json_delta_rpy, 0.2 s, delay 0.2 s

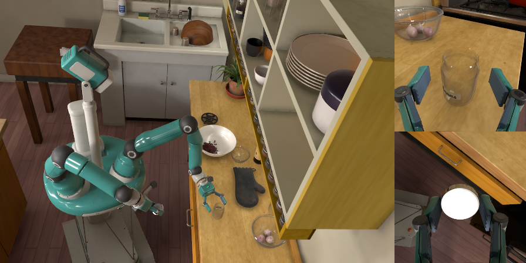R 451 167 182, 2 62 -78, 95 23 21, 54. L 488 489 61, 98 8 -18, 8 -100 0, 84. Camera 1314 -213 1585, -61 39 -69, 45 89 10

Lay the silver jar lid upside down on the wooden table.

{"right": {"position": {"x": -9.6, "y": 7.7, "z": -7.4}, "rotation": {"roll": 4.4, "pitch": 14.4, "yaw": 0.5}, "grip": 0.47}, "left": {"position": {"x": -17.4, "y": -22.0, "z": 18.9}, "rotation": {"roll": 4.8, "pitch": -2.1, "yaw": -8.2}, "grip": 0.81}}
